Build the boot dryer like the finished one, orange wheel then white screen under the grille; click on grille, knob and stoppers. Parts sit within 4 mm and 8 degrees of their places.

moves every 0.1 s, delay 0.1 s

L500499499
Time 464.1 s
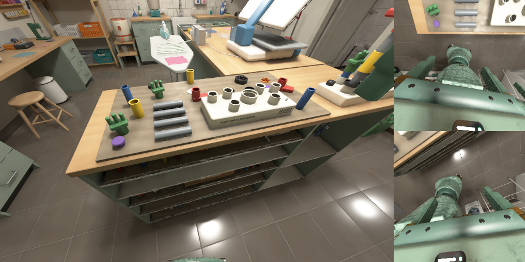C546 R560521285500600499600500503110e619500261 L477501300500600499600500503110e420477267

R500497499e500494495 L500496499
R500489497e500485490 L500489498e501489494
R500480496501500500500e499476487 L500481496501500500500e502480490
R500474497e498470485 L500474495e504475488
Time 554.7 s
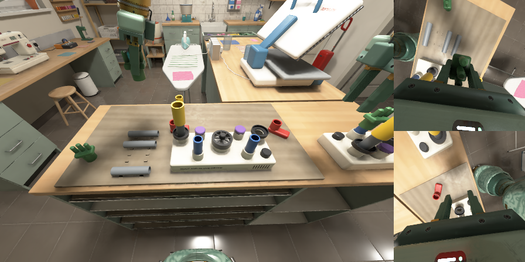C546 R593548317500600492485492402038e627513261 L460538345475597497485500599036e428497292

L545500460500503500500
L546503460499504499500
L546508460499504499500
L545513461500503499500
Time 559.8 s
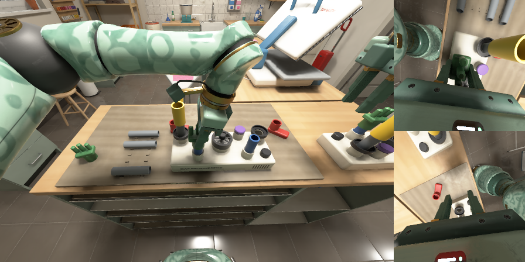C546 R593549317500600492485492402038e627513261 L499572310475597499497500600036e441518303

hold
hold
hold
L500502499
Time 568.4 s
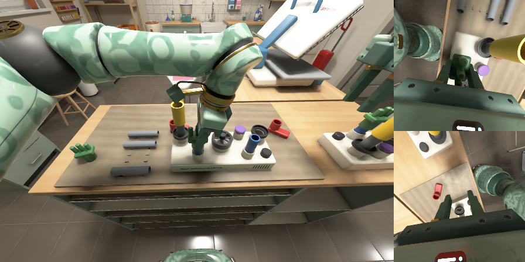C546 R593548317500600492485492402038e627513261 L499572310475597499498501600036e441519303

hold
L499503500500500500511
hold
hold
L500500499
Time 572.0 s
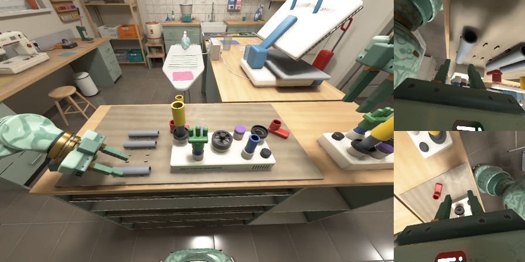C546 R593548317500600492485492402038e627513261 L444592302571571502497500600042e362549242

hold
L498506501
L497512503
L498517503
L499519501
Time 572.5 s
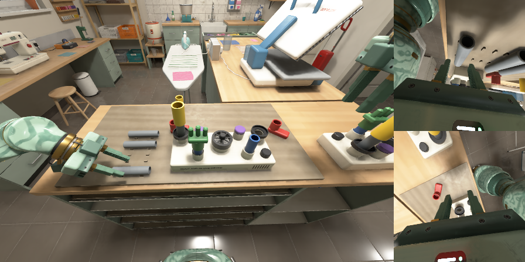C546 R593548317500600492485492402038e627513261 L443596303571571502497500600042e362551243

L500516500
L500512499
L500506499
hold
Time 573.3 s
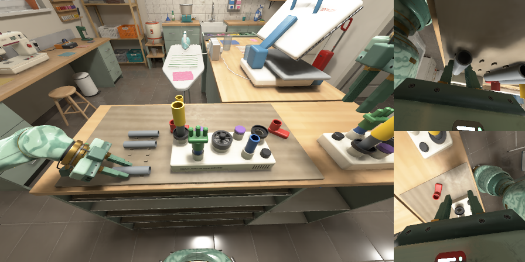C546 R593548317500600492485492402038e627513261 L443602303571571502497500600027e362552243

L500500500
L500500500501500500494
hold
L500500500500500500500
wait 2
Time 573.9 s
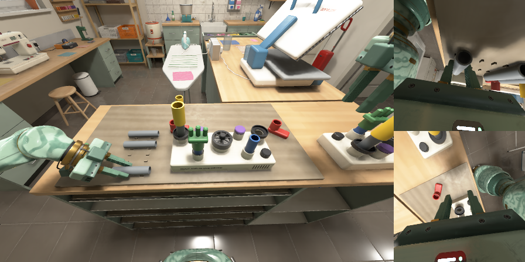C546 R593548317500600492485492402038e627513261 L443602303571571502497500600027e362552243

L500490500
L500479500
L501468500503503501500
L502460500506506502500
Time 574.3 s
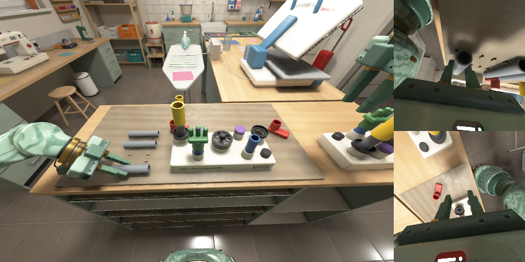C546 R593548317500600492485492402038e627513261 L443596303571571502497500600027e362550243

L504450501511511503500
L508442502515515504500
L514438504518519505500
L521439506520521506500e511492538
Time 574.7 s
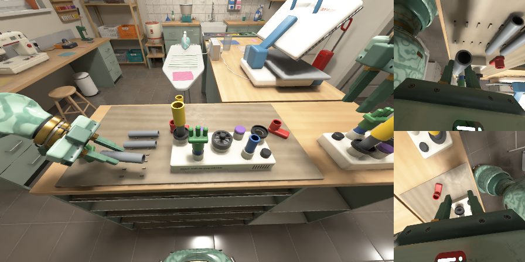C546 R593548317500600492485492402038e627513261 L445575303567574503515482597027e363547249

L529443508522523506500
L537447509524524507500
L546454511525525507500
L552462513526526507500
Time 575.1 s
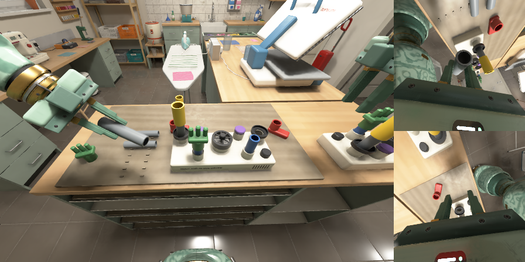C546 R593549317500600492485492402038e627513261 L458552307560579507548457576027e373541271

L557471514526527507500
L560478515527527507500
L563486516528528508500
L564492516528528508500
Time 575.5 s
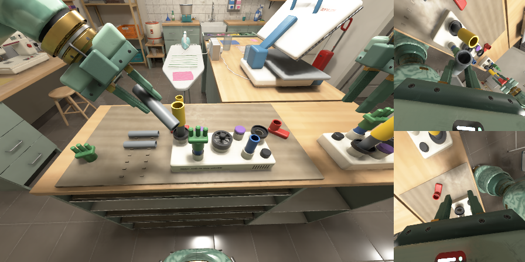C546 R593549317500600492485492402038e627513261 L482541313555582515576443532027e393530291

L565496516528528507500
L565499516527527507500
L565502516527527507500
L565505516526526507500
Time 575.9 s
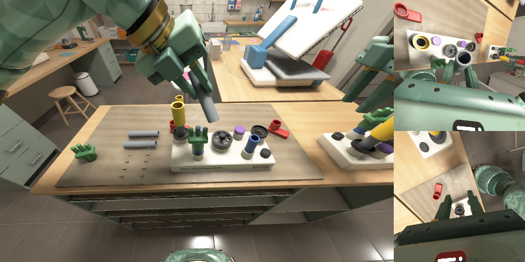C546 R593549317500600492485492402038e627513261 L509539319553581525585452478027e416522300

L565508516525525506500
L564512516524524506500
L561519515523523505500
L556525513520520505500
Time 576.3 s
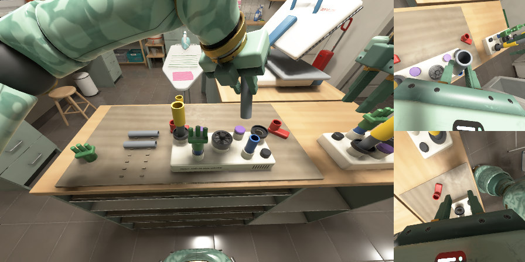C546 R593549317500600492485492402038e627513261 L536543326555577533572476436027e438520303

L544531510517517504500e535520503
L531534508513513503500
L517532505509509502500
L507525502506506501500
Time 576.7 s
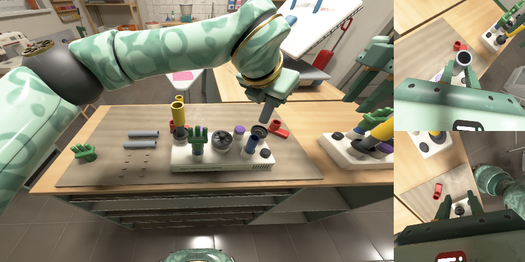C546 R593549317500600492485492402038e626513261 L553556329558572537557496418027e449527304

L501515501503504500500
hold
hold
hold
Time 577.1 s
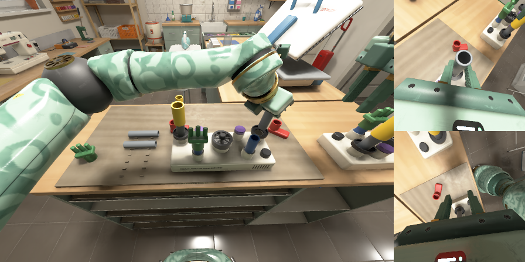C546 R593548317500600492485492402038e627513261 L554561330560571537553500415027e449529304

hold
hold
hold
L499500499
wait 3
L499504499
L499509499501500499500
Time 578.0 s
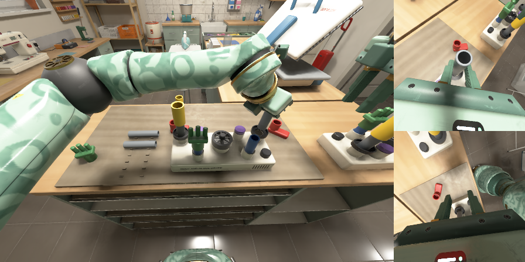C546 R593549317500600492485492402038e627513261 L554561330560571537553500415027e448529304

L499511499
L499510499
L499509499
L500509499
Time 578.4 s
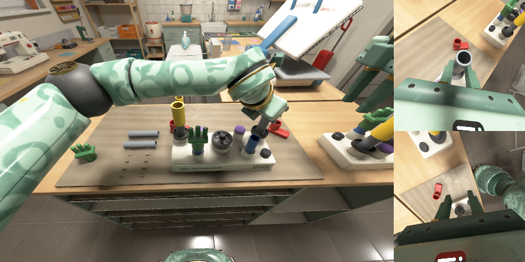C546 R593549317500600492485492402038e627513261 L553566330560570538553500415027e448532305

L500510499
L500511499
L500513500
L500514500
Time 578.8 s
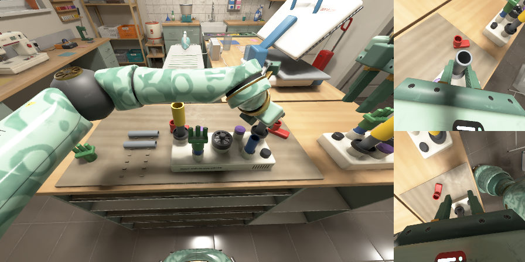C546 R593549317500600492485492402038e627513261 L553570330560570538553500415027e448535305

L500513499
L500510499
hold
hold
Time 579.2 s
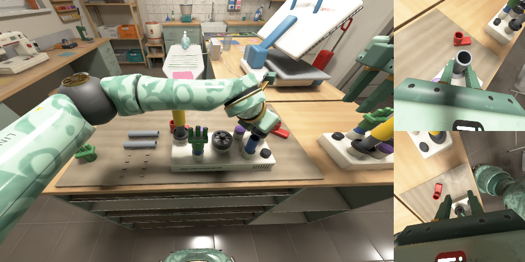C546 R593549317500600492485492402038e627513261 L553575330560570538553500415027e448537305

L500500500
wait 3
L500500499500500500511
hold
hold
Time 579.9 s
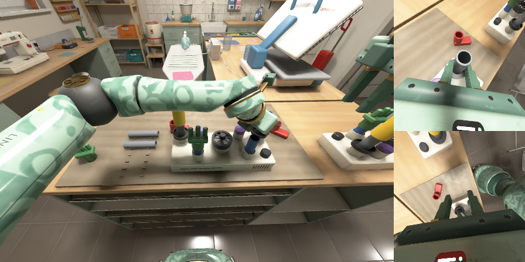C546 R593549317500600492485492402038e627513261 L553576330560570538553500415038e448537305

hold
L499499500
hold
hold
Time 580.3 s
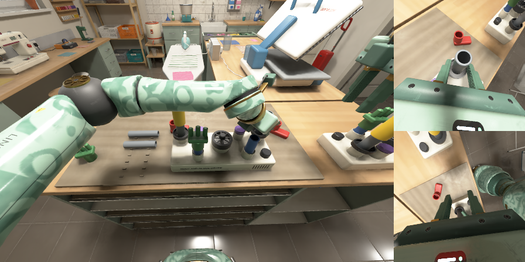C546 R593549317500600492485492402038e627513261 L553576330560570538553500415038e447537305

hold
L497496497
L491490494
R495498502501499499521 L487481492500499500500
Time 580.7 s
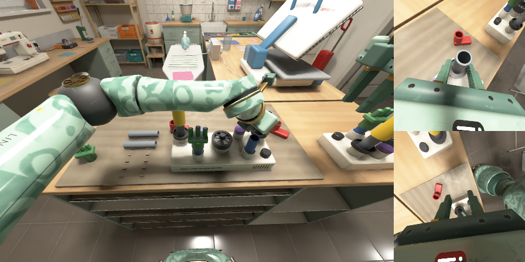C546 R593549317500600492485492402038e626513261 L552575329560570538553500415038e446536305

R487494508502496499500 L485474491499497500500
R477493515503492498500 L484465493498493499517
R467493522504488498500 L483455498497488498500
R458495529506484497500 L476450500495482498500
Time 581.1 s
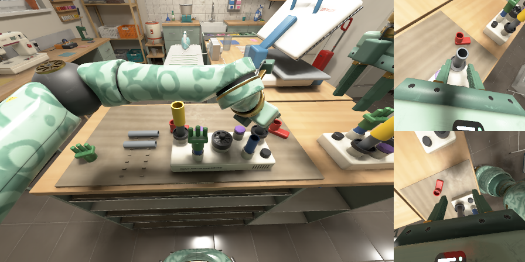C546 R586547322503600495492495400059e621509267 L546563326558570541559498419055e441526305

R450496534508480496500 L463450500494477497500
R445496537510477495500 L451457499494474497500
R441497539511474495500 L441465498493472497500
R442497540512472495500 L435475498493470497500
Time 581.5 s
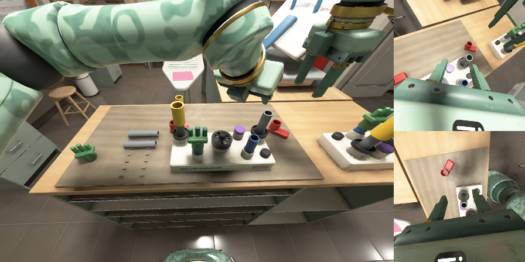C546 R566545337509599508522506403059e607504282 L530544326546572552582489443055e431511300

R442498540513470495500 L432483498492469496500e461482485
R442498541513469494500 L430490498492467496500e462488485
R441498541513469494500 L429495497491466496500
R440499541514468494500 L428498496491465496500
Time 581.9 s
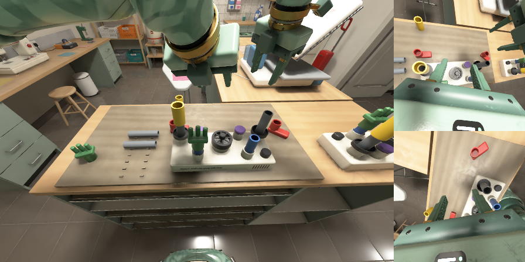C546 R542545353509596528561516423059e589502293 L502537325525576560597480486055e414505293

R440500540514467494500 L428500495491464497500
R440502540514467494500 L428501495491463497500
R441505540514468494500 L429501495491463496500
R441510540514468494500 L429502494490464496500
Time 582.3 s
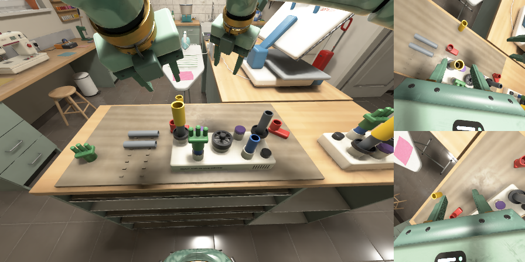C546 R517545370500588547590520462059e571506301 L472537323500583556589475537055e399502284

R441515538514469494500 L429504493490464496500e468504477
R444521536514470494500 L429506492491464497500e469507477
R447528534513471495500 L430509492491464497500
R452537531512472495500 L432514492491465497500
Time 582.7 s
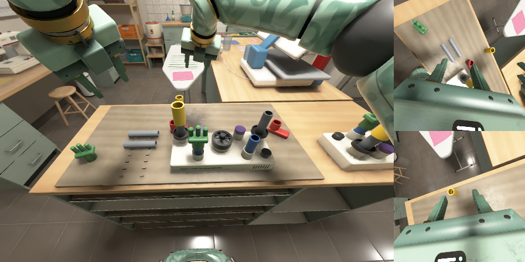C546 R493553385484580558599514507059e554517307 L443539320480590539558478579055e386505274

R459546526512474495500 L435521492491466497500
R470549520510478496500 L439529492492468497500
R481548513509482497500 L444537492492469497500
R490542507507487498500 L452546493493471497500
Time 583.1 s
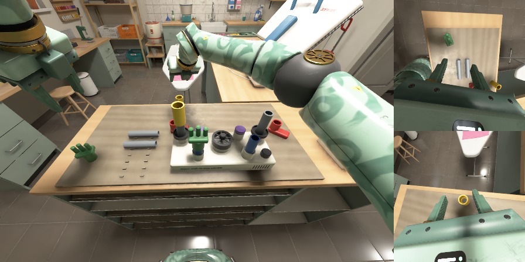C546 R477572395469574560591504542059e544534308 L417548317473595517514487598055e375513264

R496533503505491499500 L462553494493473498500
R499520502503494499500 L473555495494477498500
R500508501 L484550495495481498500
L492541496497486499500
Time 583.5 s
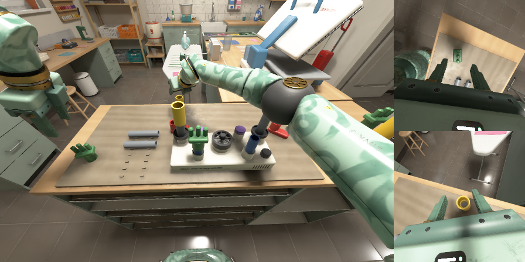C546 R475585396463571560585500553059e544540309 L403569315474597498478497597055e370525262

L496531498498490499500
R501499499 L499520499499494500500
hold
L501501499500500500500
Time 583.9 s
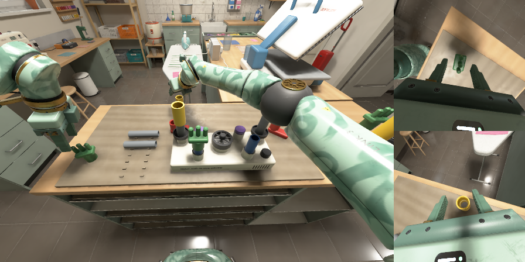C546 R475585396463571560585500553059e544540309 L402580315476597491465500594055e370529263

hold
hold
hold
hold
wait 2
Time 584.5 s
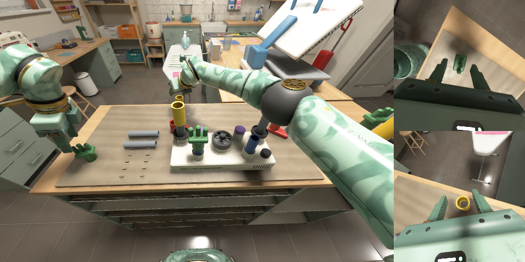C546 R475585396463571560585500553059e544540309 L402581315476597491465500594055e369529263

R501507500
R502515500500501499500
R502522500 L501500500
R501523500500500499500
R501520500
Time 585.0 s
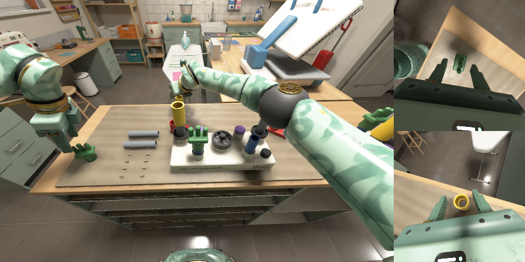C546 R476591396464571560585499552059e543544308 L402581315476597491465500594055e370529263

R501514500 L500499499
R500507499
hold
hold
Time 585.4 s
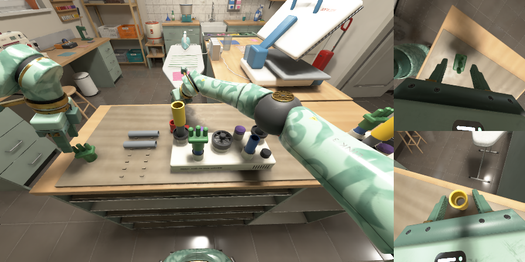C546 R476597396464571560585499553059e542547308 L402581315476597491465500594055e370529263

R500499500500500500473
hold
hold
hold
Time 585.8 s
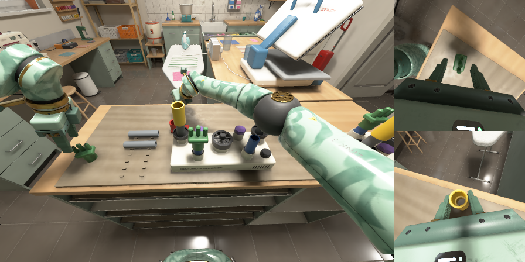C546 R476597396464571560585499553036e542547308 L402581315476597491465500594055e369529263

hold
R500499499500500500495
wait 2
R501499500
R501497500
R501489499
R501479499500502500500
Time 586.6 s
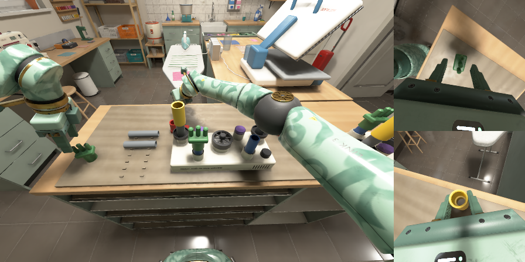C546 R476595396464571560585499553036e542546308 L402581315476597491465500594055e370529263

R502467498500505500500
R504457497500508500500
R508448495500512500500
R513444491500515500500
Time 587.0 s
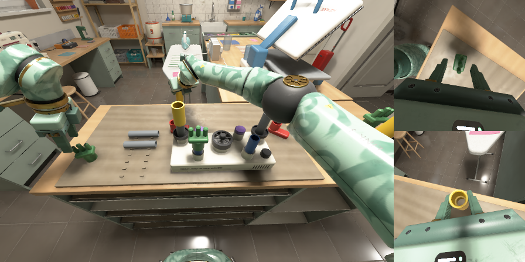C546 R478578395471571564590499543036e545535309 L402581315476597491465500594055e370529263

R519444486499516500500
R525447481499518500500e518460494
R532452475499519500500
R538459471500521500500
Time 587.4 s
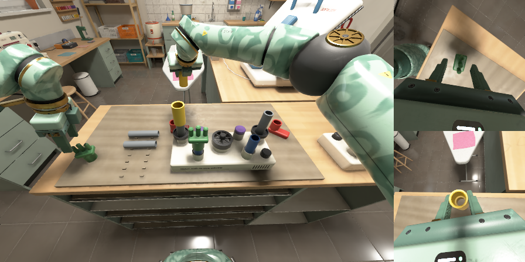C546 R487556388487571570598499519036e552517306 L402581315476597491465500594055e370529263

R544468466500521500500
R547476462499522500500
R549484460499522499500
R550491459499522499500
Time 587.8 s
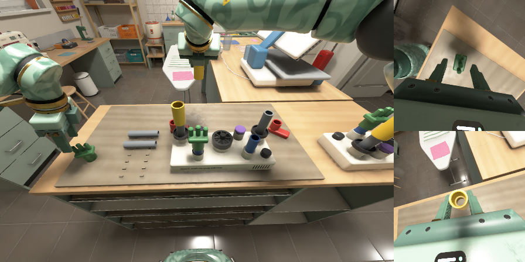C546 R506545374508570571599500489036e565502300 L402581315476597491465500594055e369529263

R551496459499522500500
R552499458499522500500
R551501458499521500500
R550502457499521500500e527487482
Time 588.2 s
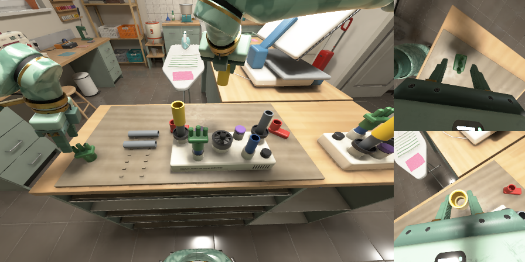C546 R526544357528570566592501460036e577493292 L402581315476597491465500594055e369529263

R550502457498519500500e528490482
R549503458498518499500e529492481
R545505461499515499500e527494481
R538506466499512500500
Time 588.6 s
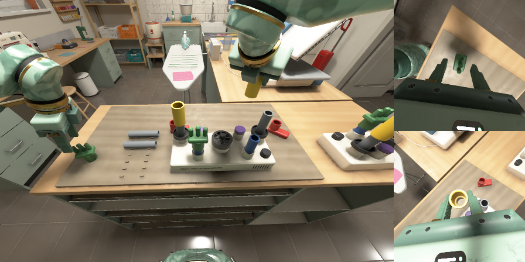C546 R546545340543570557579501439036e589490284 L402581315476597491465500594055e369529263

R528507475499509500500
R520508482499506500500
R511506491
R503502497
